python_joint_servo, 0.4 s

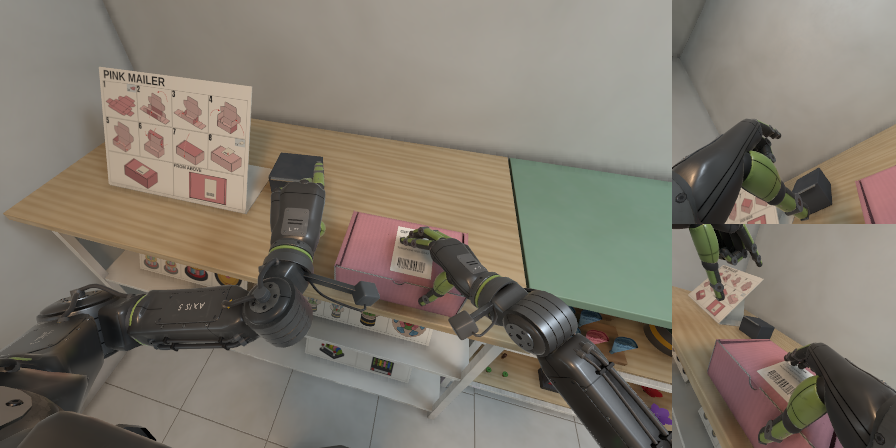R joints 20 33 -39 117 34 -40 23, 469 -28 79, 26 49 -83, 76 43 49, 96, tips 15 -13 123, 21 105 124, 4 106 125, -13 107 121, -28 104 102. L joints 33 40 -63 138 -42 -91 71, 467 160 208, 80 15 -57, -57 -10 -82, 72, tips 15 12 123, 15 -105 124, 7 -43 74, -10 -40 66, -22 -39 60. Torso joints 423. Base. Head 16 47. Camera 98 22 572, 66 19 -73, 27 -96 0
right.servo_j([0.356, 0.582, -0.677, 2.035, 0.600, -0.694, 0.395])
right.gripper.move(0.096)
right.move_thumb(0.015, -0.013, 0.123)
right.move_index(0.021, 0.105, 0.124)
right.move_middle(0.004, 0.106, 0.125)
right.move_ring(-0.013, 0.107, 0.121)
right.move_little(-0.028, 0.104, 0.102)
left.servo_j([0.581, 0.699, -1.102, 2.409, -0.728, -1.585, 1.239])
left.gripper.move(0.072)
left.move_thumb(0.015, 0.012, 0.123)
left.move_index(0.015, -0.105, 0.124)
left.move_middle(0.007, -0.043, 0.074)
left.move_ring(-0.010, -0.040, 0.066)
left.move_little(-0.022, -0.039, 0.060)
torso.move(0.423)
base.move(0.000, 0.000, 0.000)
head.move(0.279, 0.820)

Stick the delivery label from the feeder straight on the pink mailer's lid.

right.servo_j([0.325, 0.641, -0.635, 2.142, 0.609, -0.739, 0.434])
right.move_thumb(0.015, -0.012, 0.124)
right.move_index(0.021, 0.106, 0.124)
right.move_ring(-0.013, 0.107, 0.122)
left.gripper.move(0.071)
left.move_thumb(0.015, 0.013, 0.123)
left.move_little(-0.021, -0.039, 0.060)
head.move(0.277, 0.820)
